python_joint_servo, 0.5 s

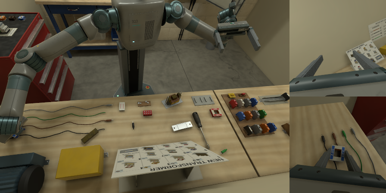R joints 40 74 -44 67 -132 102 120, 398 -856 23, -41 -45 -80, -74 67 0, 57. L joints 44 56 -8 140 -126 63 22, 595 256 445, 88 -46 -7, -47 -86 -22, 128. Torso joints 721. Base. Camera 900 -340 775, -51 27 -82, 38 92 6
right.servo_j([0.694, 1.288, -0.770, 1.178, -2.306, 1.775, 2.092])
right.gripper.move(0.057)
left.servo_j([0.774, 0.980, -0.148, 2.438, -2.203, 1.094, 0.384])
left.gripper.move(0.128)
torso.move(0.721)
base.move(0.000, 0.000, 0.000)

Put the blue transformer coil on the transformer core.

right.servo_j([0.773, 1.310, -0.772, 1.519, -2.341, 1.883, 1.998])
right.gripper.move(0.050)
left.servo_j([0.773, 0.980, -0.147, 2.438, -2.202, 1.093, 0.383])
